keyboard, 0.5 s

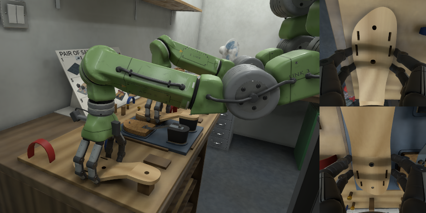R 17 311 792, 1 100 0, -42 0 -91, 77, tips 19 -49 147, 18 44 147, -18 48 147, -18 -52 146. L -122 335 468, 0 100 0, 42 0 91, 78, tips 19 48 147, 18 -46 146, -18 -43 146, -18 44 145. Base. Camera 365, 2 33 94, 100 -7 0

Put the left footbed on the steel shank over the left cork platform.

R> a11 r49 w15 i1 j1 z15 thumb 0 -1 0 index 0 9 0 middle 0 7 0 ring 0 -3 0 L> r7 w2 x15
